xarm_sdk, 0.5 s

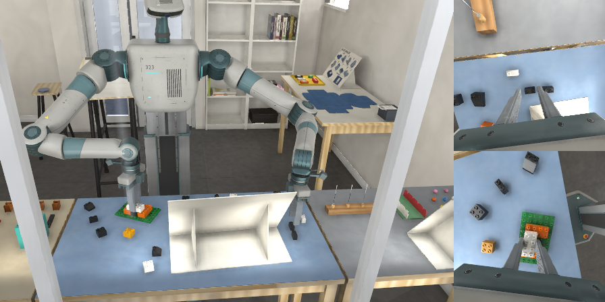R 436 -133 45, 0 1 -100, -90 44 1, 31. L 588 483 50, 0 0 -100, 100 -1 0, 44. Base. Camera 1714 17 934, -88 15 -45, 15 99 3
right.set_servo_cartesian([435.7, -133.4, 45.0, 179.7, 0.2, -116.3])
right.set_gripper_position(205)
left.set_servo_cartesian([588.2, 483.1, 50.4, 180.0, 0.0, 89.6])
left.set_gripper_position(289)
base.move(0.0, 0.0, 0.0)

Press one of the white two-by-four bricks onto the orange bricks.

right.set_servo_cartesian([434.1, -132.4, 40.7, 180.1, 0.3, -116.4])
right.set_gripper_position(0)
left.set_servo_cartesian([588.4, 482.9, 50.5, 180.0, 0.0, 89.6])
base.move(0.1, 0.1, 0.0)
